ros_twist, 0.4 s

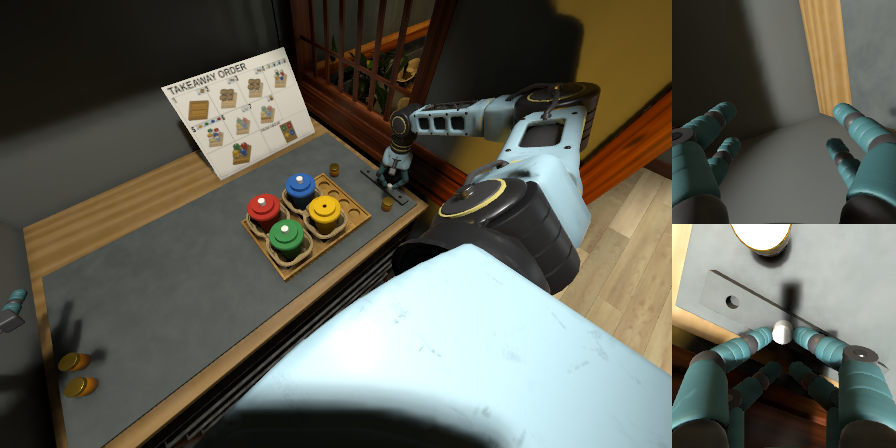R 362 -572 889, 0 0 -100, 91 41 0, 16, tips 18 -17 131, 19 15 131, -19 12 131, -19 -10 131. L 574 245 1129, 91 -28 -30, -23 27 -94, 83, tips 19 50 131, 19 -49 131, -19 -50 131, -19 50 131. Base. Head -45 57. Camera 102 -51 1475, 38 -39 -84, -71 -71 0

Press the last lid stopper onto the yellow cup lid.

right_twist: {linear: {x: 0.000, y: 0.000, z: 0.000}, angular: {x: 0.00, y: 0.00, z: 0.00}}
right_gripper: {position: 0.000}
right_thumb: {thumb_x: 0.000, thumb_y: 0.044, thumb_z: -0.018}
right_index: {index_x: 0.000, index_y: -0.064, index_z: -0.029}
right_middle: {middle_x: 0.000, middle_y: -0.047, middle_z: -0.027}
right_ring: {ring_x: 0.000, ring_y: 0.054, ring_z: -0.031}
left_twist: {linear: {x: 0.000, y: 0.000, z: 0.000}, angular: {x: 0.00, y: 0.00, z: 0.00}}
left_gripper: {position: 0.083}
left_thumb: {thumb_x: 0.000, thumb_y: 0.000, thumb_z: 0.000}
left_index: {index_x: 0.000, index_y: 0.000, index_z: 0.000}
left_middle: {middle_x: 0.000, middle_y: 0.000, middle_z: 0.000}
left_ring: {ring_x: 0.000, ring_y: 0.000, ring_z: 0.000}
cmd_vel: {linear: {x: 0.000, y: 0.000}, angular: {z: 0.000}}
head: {pan: 0.00, tilt: 0.00}
